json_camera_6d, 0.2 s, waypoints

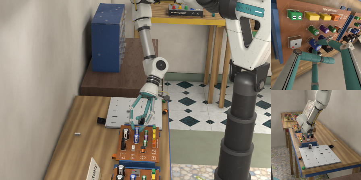R 11 162 1815, -31 91 -27, -27 -35 -90, 37, tips 0 46 164, 14 4 202, -15 4 203. Base. Camera 1033, 2 -89 -45
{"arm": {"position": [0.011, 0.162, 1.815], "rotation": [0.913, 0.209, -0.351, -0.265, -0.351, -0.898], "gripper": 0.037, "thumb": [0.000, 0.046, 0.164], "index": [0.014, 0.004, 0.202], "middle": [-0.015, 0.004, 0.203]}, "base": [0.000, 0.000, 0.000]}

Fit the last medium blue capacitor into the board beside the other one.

{"arm": {"position": [0.010, 0.165, 1.817], "rotation": [0.912, 0.209, -0.351, -0.265, -0.351, -0.898], "gripper": 0.022, "thumb": [0.000, 0.046, 0.163], "index": [-0.004, 0.001, 0.197], "middle": [0.003, 0.002, 0.198]}, "base": [0.000, 0.000, 0.000]}
